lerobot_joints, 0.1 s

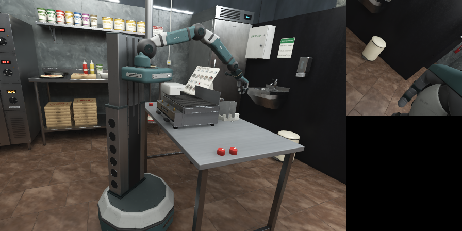R joints -51 62 66 9 0, 531 591 993, 6 8 -100, 64 77 10, 5, tips 15 32 124, 15 61 125, 7 44 74. Torso joints 774. Base. Camera 778 -912 1205, -47 84 -29, 86 50 6
{"j1.pos": -50.5, "j2.pos": 62.5, "j3.pos": 65.7, "j4.pos": 9.0, "j5.pos": 0.2, "grip.pos": 6, "thumb_x.pos": 15.1, "thumb_y.pos": 32.2, "thumb_z.pos": 124.0, "index_x.pos": 15.5, "index_y.pos": 61.3, "index_z.pos": 125.3, "middle_x.pos": 6.6, "middle_y.pos": 43.9, "middle_z.pos": 73.7, "t1.pos": 774.2, "forward.pos": 0.0, "left.pos": 0.0, "turn_left.pos": 0.0}

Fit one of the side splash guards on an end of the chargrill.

{"j1.pos": -50.5, "j2.pos": 62.6, "j3.pos": 65.5, "j4.pos": 9.1, "j5.pos": 0.2, "grip.pos": 5, "thumb_x.pos": 15.1, "thumb_y.pos": 32.7, "thumb_z.pos": 124.0, "index_x.pos": 15.5, "index_y.pos": 60.9, "index_z.pos": 125.1, "middle_x.pos": 6.6, "middle_y.pos": 43.8, "middle_z.pos": 73.6, "t1.pos": 774.2, "forward.pos": -35.3, "left.pos": -0.1, "turn_left.pos": 0.6}
